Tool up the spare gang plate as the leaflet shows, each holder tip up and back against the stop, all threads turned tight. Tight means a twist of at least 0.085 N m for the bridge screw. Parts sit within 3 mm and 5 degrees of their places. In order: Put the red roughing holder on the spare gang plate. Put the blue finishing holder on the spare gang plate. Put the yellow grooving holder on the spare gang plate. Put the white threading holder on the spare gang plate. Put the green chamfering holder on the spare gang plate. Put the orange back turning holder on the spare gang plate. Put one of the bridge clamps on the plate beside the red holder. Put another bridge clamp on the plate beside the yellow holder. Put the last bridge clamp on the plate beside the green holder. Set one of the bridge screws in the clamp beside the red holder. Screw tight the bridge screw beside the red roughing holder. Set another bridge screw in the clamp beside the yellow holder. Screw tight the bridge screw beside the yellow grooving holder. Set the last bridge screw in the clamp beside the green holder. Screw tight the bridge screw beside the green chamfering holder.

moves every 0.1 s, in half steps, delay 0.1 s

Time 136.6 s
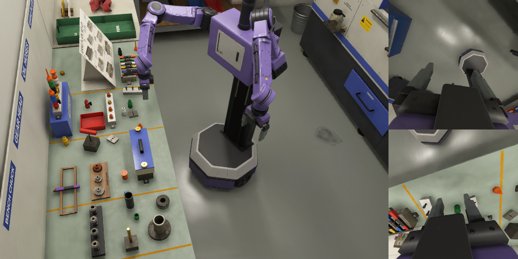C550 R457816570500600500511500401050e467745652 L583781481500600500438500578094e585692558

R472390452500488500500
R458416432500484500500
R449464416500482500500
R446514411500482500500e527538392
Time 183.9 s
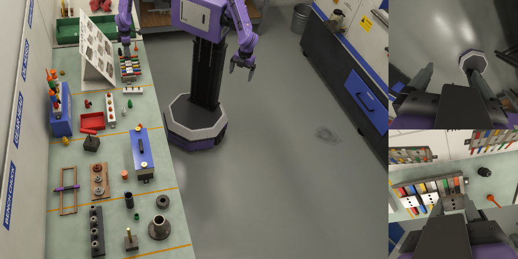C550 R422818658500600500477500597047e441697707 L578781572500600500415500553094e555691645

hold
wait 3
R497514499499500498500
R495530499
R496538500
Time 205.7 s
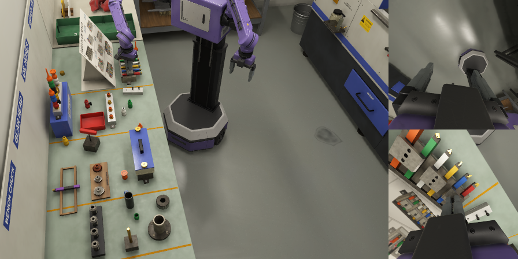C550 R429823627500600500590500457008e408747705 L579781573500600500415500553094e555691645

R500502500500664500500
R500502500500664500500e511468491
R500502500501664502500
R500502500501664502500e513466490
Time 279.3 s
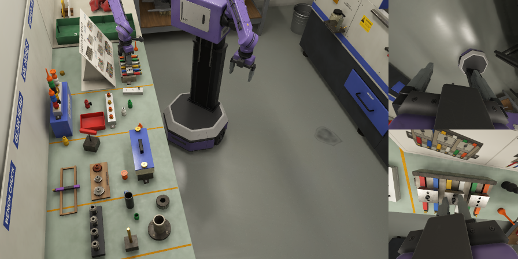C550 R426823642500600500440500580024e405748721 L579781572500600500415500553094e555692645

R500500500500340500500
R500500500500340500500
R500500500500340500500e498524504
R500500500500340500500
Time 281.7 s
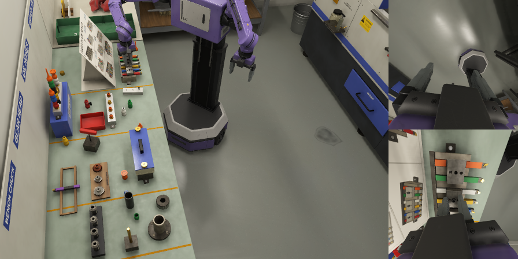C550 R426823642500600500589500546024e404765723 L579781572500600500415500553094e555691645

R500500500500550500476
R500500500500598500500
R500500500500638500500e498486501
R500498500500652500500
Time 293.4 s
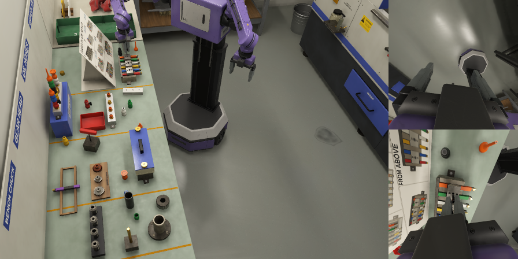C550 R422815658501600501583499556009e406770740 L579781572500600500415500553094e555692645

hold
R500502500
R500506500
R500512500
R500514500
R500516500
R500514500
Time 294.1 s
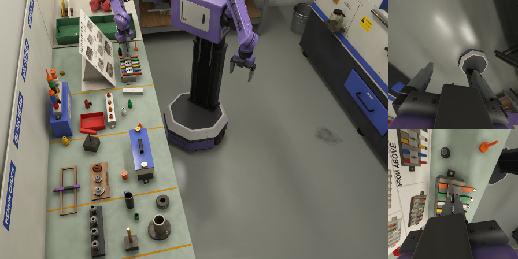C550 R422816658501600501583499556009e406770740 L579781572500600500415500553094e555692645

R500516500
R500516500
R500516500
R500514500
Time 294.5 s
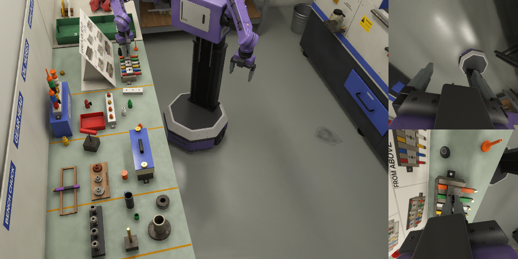C550 R422819658501600501583499555009e406771740 L579781572500600500415500553094e555692645

R500514500
R500514500
R500514500
hold
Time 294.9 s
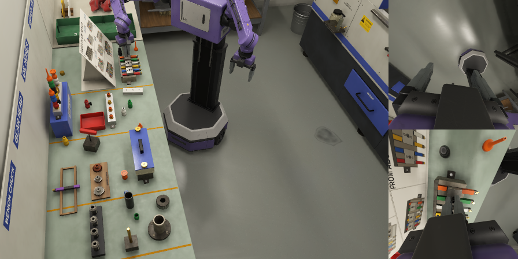C550 R422821658501600501583499556009e406771740 L579781572500600500415500553094e555692645

hold
R500502500
R500502500
hold
hold
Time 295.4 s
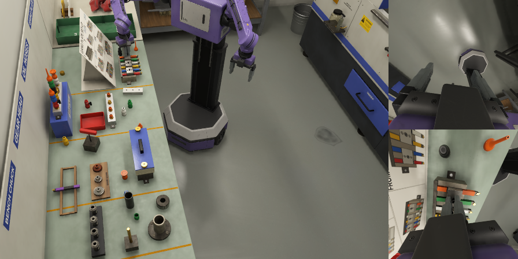C550 R422823658501600500583499555009e406772740 L579781572500600500415500553094e555692645

R500500500500500500510
R500498500498500501507
hold
hold
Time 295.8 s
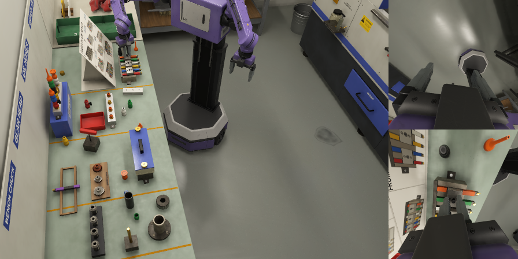C550 R422823658501600500583499555016e406772740 L579781572500600500415500553094e555692645

hold
hold
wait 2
R500500500502548499484e501504497
R500500500502598499500
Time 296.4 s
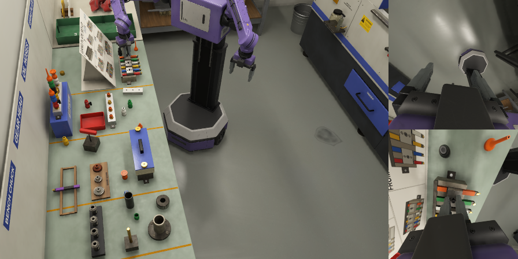C550 R422823658500600500583500556016e406771741 L579781572500600500415500553094e555692645

R500500500500638500500
R500500500501654502500e498492501
R500500500501658502500
R500500500501660502500
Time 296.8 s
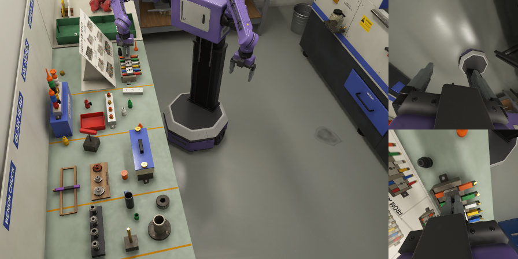C550 R422823658501600500600499498009e406771741 L579781573500600500415500553094e555691645

R500500500500660500500e499492498
R500500500500660500500
R500500500500660500500
R500500500500660500500
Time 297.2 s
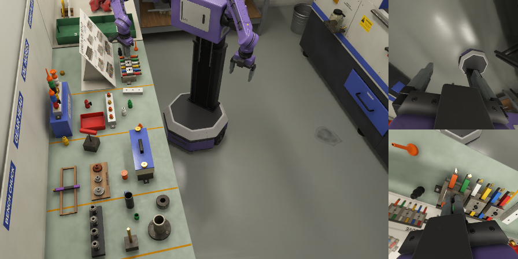C550 R422823658500600500563500422009e406769741 L579781573500600500415500553094e555692645

R500500500501660502500e498494501
R498500501503660501500
R498500501502660499500
R498500501500662500500e500494496
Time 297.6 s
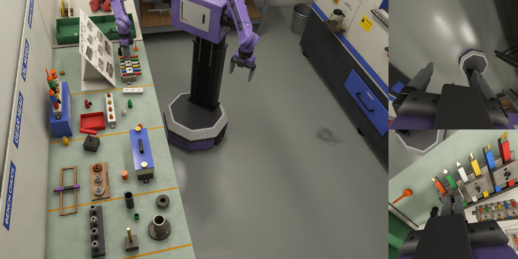C550 R422823658500600500480500402009e405768740 L579781572500600500415500553094e555691645

R498500501500662500500
R498500501501662502500
R498500501501660502500
R498500501501660502500e499494498
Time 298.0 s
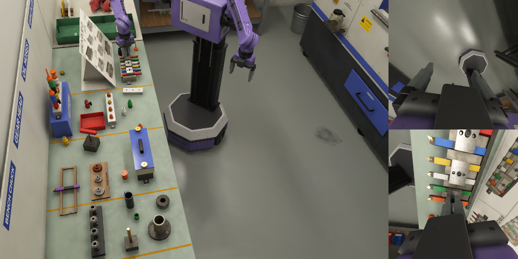C550 R422823658500600500412500453009e405766740 L579781572500600500415500553094e555692645

R499500503500660500500
R501500502500660500500
R501500502500660500500e500498500
R501500502500660500500
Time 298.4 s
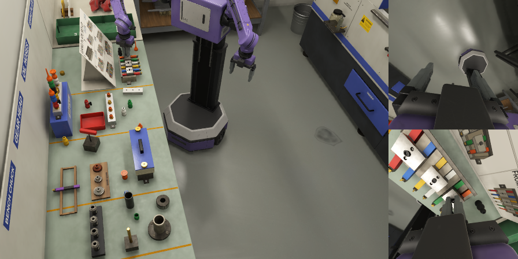C550 R422823658500600500408500538009e405765740 L579781572500600500415500553094e555691645

R501500502500660500500
R501500502500660500500
R501500502500662500500e500496500
R501500502500654500500
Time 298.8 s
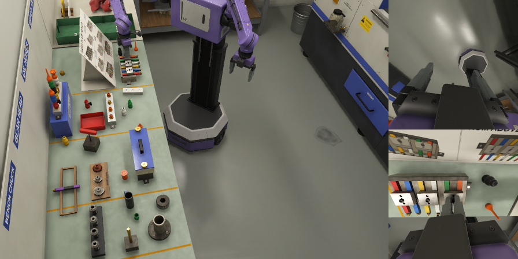C550 R422823658500600500470500595009e405764740 L578781572500600500415500553094e555691645

R501500502500612500500
R500500500500564500500
hold
hold
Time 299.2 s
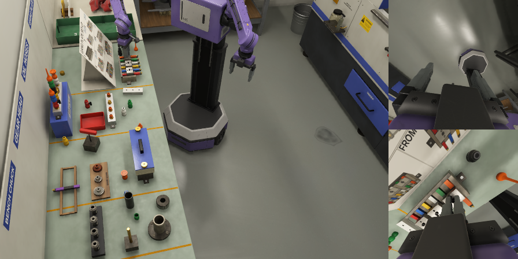C550 R422823658500600500537500593009e405763740 L578781572500600500415500553094e555691645

hold
hold
R500498500500450500515
R500498500500402500500
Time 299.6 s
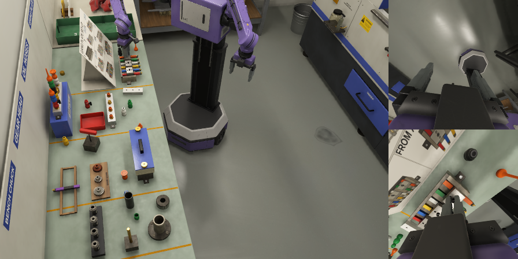C550 R422823658500600500540500591009e405763740 L579781573500600500415500553094e555691645

R500498500500360500500
R500496500500346500500e501510502
R500496500500340500500
R501498502502338499500
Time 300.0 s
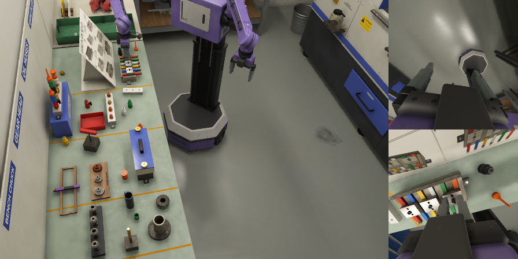C550 R422822658500600500480500598024e405763740 L579781572500600500415500553094e555691645

R500498500500338500500
R500500500500338500500e501510502
R500500500499338498500
R500500500500338500500
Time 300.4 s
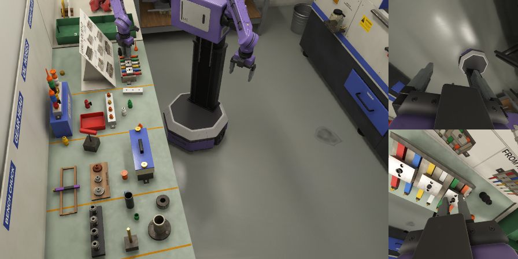C550 R422822658500600500412500547024e405764740 L579781572500600500415500553094e555691645

R500500500500338500500e501510502
R500500500500338500500
R500500500500338500500
R500500500500338500500e501510502
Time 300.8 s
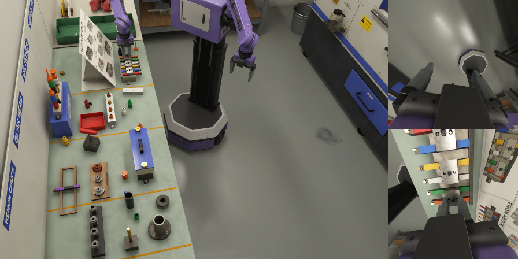C550 R422822658500600500408500461024e405766740 L579781572500600500415500553094e555691645

R500500500500338500500
R500500500500338500500
R500500500500338500500e501510502
R500500500499338498500
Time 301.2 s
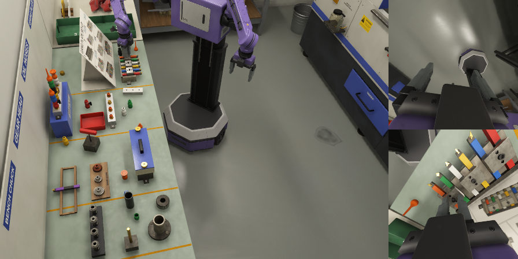C550 R422822658500600500472500404024e405767740 L579781573500600500415500553094e555691645

R502500499499338498500e502512499
R500500500499338498500
R500500500500338500500e502512499
R500500500498338501500
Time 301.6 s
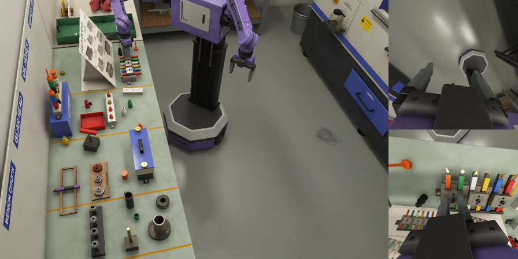C550 R422822658501600500557500418024e405769740 L579781573500600500415500553094e555692645

R500500500500338500500e503516501
R500502500499338498500
R500504500499338498500
R500504500499346498500e503514501
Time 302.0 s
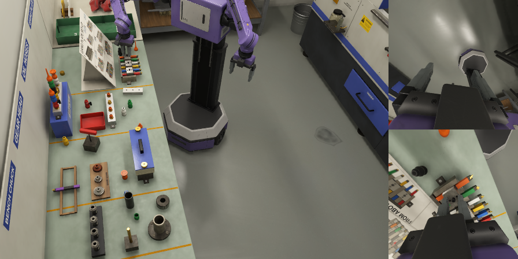C550 R422822658500600500600500493024e406771740 L579781572500600500415500553094e555691645

R500504500500386500500
R501502502
hold
R500500500500492500500
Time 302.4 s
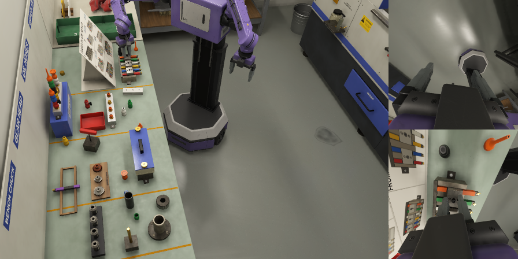C550 R422823658500600501582499558024e406773740 L579781573500600500415500553094e555691645

R500500500
hold
hold
R500500500500550500476
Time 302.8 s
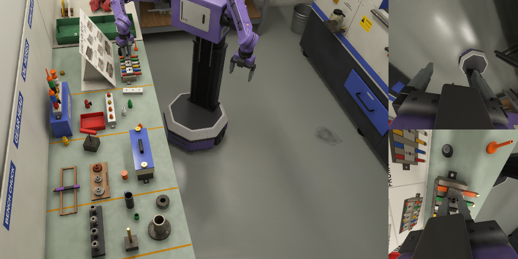C550 R422823658500600501580499561024e406773740 L579781572500600500415500553094e555691645

R500500500500598500500e499496503
R500500500500640500500
R500500500500654500500
R500500500501660502500
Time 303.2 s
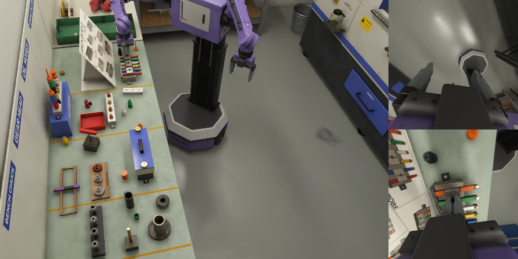C550 R422823658501600500599499514008e406772740 L579781573500600500415500553094e555691645

R500500500501662502500e498492501
R500500500501662502500
R500500500501662502500
R500500500501662502500
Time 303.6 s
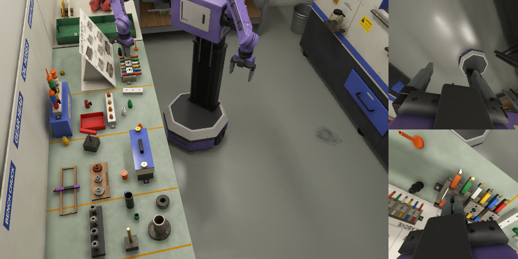C550 R422823658501600500574500433008e406770740 L579781572500600500415500553094e555691645

R500500500501662502500e498490497
R500500500500662500500
R500500500500662500500e499496503
R500500500500662500500
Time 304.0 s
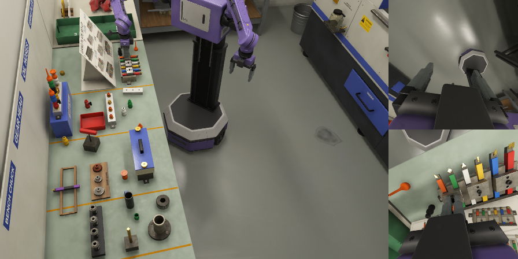C550 R422823658500600500494500400008e405768740 L579781572500600500415500553094e555692645

R500500500500662500500
R500500500502662499500e498494501
R500500500502662499500
R500500500502662499500
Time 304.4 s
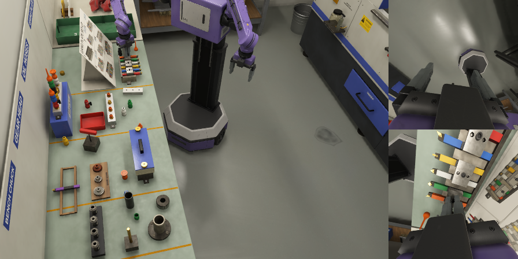C550 R422823658500600500419500441008e405767740 L579781572500600500415500553094e555691645

R500500500501662502500e498494501
R500500500501662502500
R500500500500662500500
R500500500500662500500e499492498
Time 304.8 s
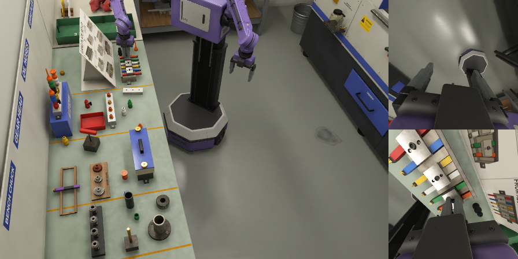C550 R422823658500600500403500526008e405766740 L579781572500600500415500553094e555691645

R500500500500664500500
R500500500500662500500
R500500500500662500500e500496500
R500500500500662500500
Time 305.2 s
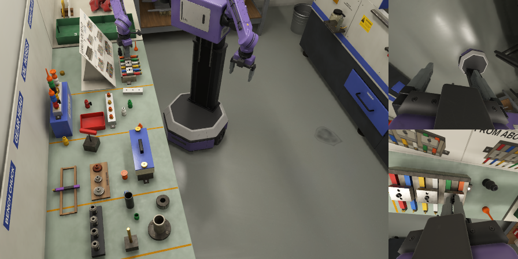C550 R422823658500600500459500591008e405764740 L579781573500600500415500553094e555692645

R500500500500654500500
R500500500500614500500
hold
hold
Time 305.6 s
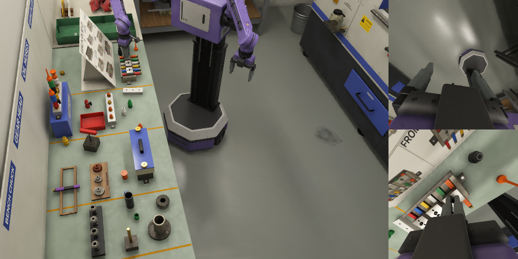C550 R422823658500600500534500594008e405763740 L579781573500600500415500553094e555692645

hold
hold
hold
R500498500500452500516e501510502
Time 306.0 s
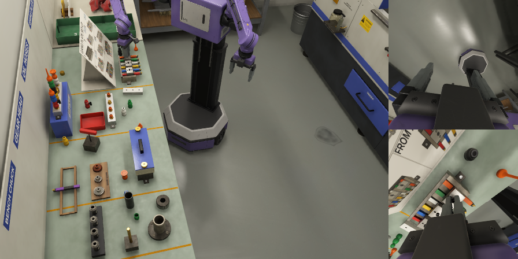C550 R422823658501600500540500592008e405763740 L579781573500600500415500553094e555692645

R500496500500402500500
R500494500500362500500
R500496500500346500500
R500496500500340500500e501508497
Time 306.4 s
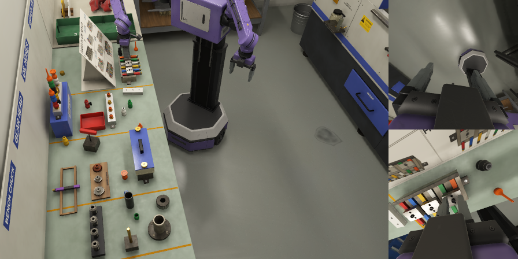C550 R422823658500600500491500600024e405764740 L579781572500600500415500553094e555691645

R500498500500338500500
R500498500500338500500
R500500500500338500500
R500500500500338500500e501510502
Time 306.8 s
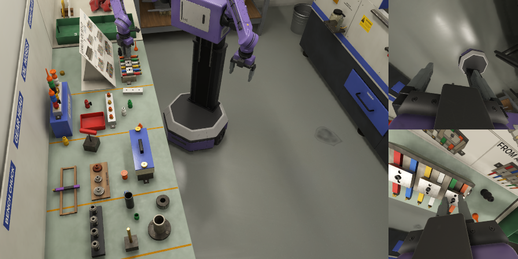C550 R422822658500600500417500556024e405765740 L579781572500600500415500553094e555692645

R500500500500338500500
R501500502500338500500
R500500500500338500500e502512499
R500500500500338500500
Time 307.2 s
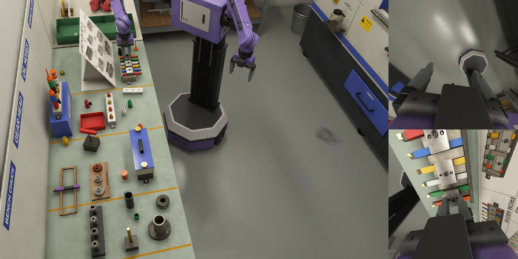C550 R422822658500600500404500471024e405766740 L579781572500600500415500553094e555692645

R500500500499338498500
R500500500499340498500e502512503
R500500500499340498500
R500500500500338500500
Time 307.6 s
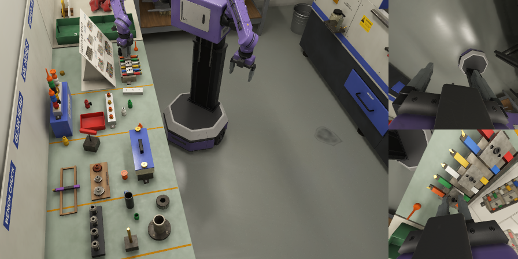C550 R422822658500600500461500408024e405767740 L579781572500600500415500553094e555692645

R500500500500338500500
R500500500498338501500e502508499
R500500500500338500500
R501500502499338498500e503516501
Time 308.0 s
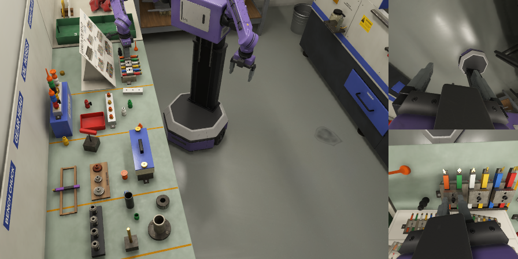C550 R422822658500600500547500412024e405768740 L579781572500600500415500553094e555692645

R500500500499338498500
R500502500499338498500
R500502500497338499500e504514502
R500502500498338501500
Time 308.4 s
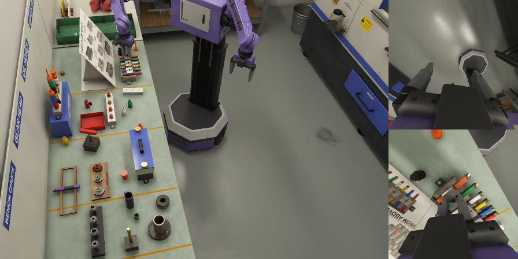C550 R422822658501600500598499481024e406771740 L579781573500600500415500553094e555692645

R501504502500346500500
R500504500500388500500
R500502500500436500500
hold
